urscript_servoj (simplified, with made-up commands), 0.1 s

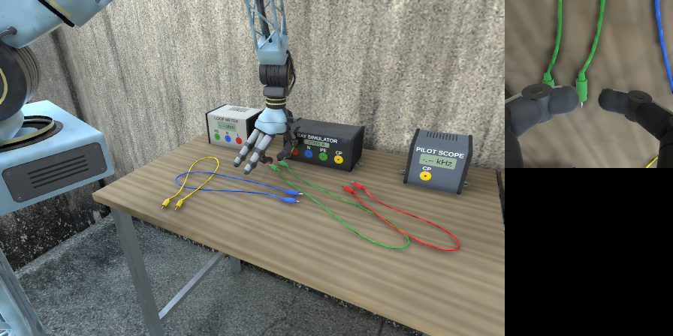R joints 22 51 24 107 -35 32 -143, 678 -39 40, -4 1 -100, -98 21 5, 18, tips 0 -22 158, 30 123 159, 0 19 160, -30 123 159. Torso joints 634. Camera 15 -661 489, 60 66 -46, 72 -69 -5
servoj([0.3896, 0.8867, 0.4167, 1.8746, -0.6195, 0.5602, -2.4920])
rq_move(226)
set_thumb([0.000, -0.022, 0.158])
set_index([0.030, 0.123, 0.159])
set_middle([0.000, 0.019, 0.160])
set_ring([-0.030, 0.123, 0.159])
set_torso([0.634])

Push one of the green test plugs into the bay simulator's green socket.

servoj([0.3869, 0.8917, 0.4117, 1.8760, -0.6254, 0.5487, -2.4873])
set_thumb([0.000, -0.021, 0.158])
set_index([0.030, 0.125, 0.156])
set_middle([0.000, 0.019, 0.161])
set_ring([-0.030, 0.125, 0.156])
